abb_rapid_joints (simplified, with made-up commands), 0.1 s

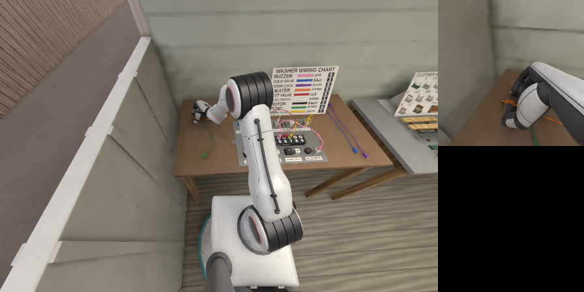R joints -18 43 102 -31 -29 74, 731 337 29, 11 57 -82, 98 6 17, 21, tips 24 37 155, 24 97 156, 9 62 106, -14 57 94, -31 56 85. Torso joints 537. Base. Head 0 56. Camera 13 157 751, 55 0 -83, 0 -100 0
MoveAbsJ [-17.7,42.9,101.6,-30.9,-28.9,74.0], v10, fine, tool0;
g_MoveTo 20.9;
Set_thumb [23.6,37.0,154.5];
Set_index [23.8,96.7,156.3];
Set_middle [9.1,61.5,105.6];
Set_ring [-14.1,56.9,93.8];
Set_little [-30.6,55.6,84.7];
Set_torso [537.0];
Set_base [0.0,0.0,0.0];
Set_head [0.0,56.4];

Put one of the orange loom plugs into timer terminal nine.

MoveAbsJ [-17.7,43.3,101.4,-30.7,-29.1,73.7], v20, fine, tool0;
g_MoveTo 19.1;
Set_thumb [24.1,39.0,154.5];
Set_index [24.3,94.1,156.2];
Set_middle [9.1,61.6,105.8];
Set_ring [-14.2,56.9,93.5];
Set_little [-30.2,55.6,84.9];
Set_base [-0.1,0.0,0.0];
